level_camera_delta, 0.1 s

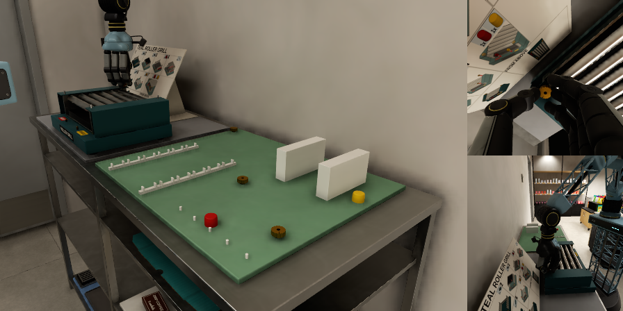R -422 217 1385, 0 100 0, -12 0 -99, 19, tips 0 -21 175, 30 12 176, 0 21 178, -30 10 176. Base. Camera 384, 0 36 93, 100 0 0

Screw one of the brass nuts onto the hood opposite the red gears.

R500499499500499500486t500500500i500500500m500500500r500501500 B500500500
